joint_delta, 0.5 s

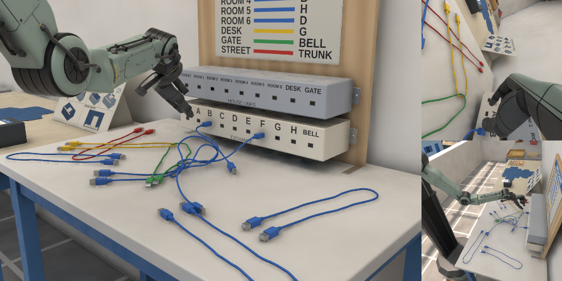R joints -33 31 67 18 -47 -70, 705 439 113, 60 1 -80, 9 99 7, 18, tips 19 29 149, 21 81 150, 8 52 87, -13 48 78. Torso joints 758. Base. Camera 96 -609 366, 53 80 -27, 83 -56 -2

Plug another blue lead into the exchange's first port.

R359538454158358896497t501502500i500500500m500500502r500500501 B500500500
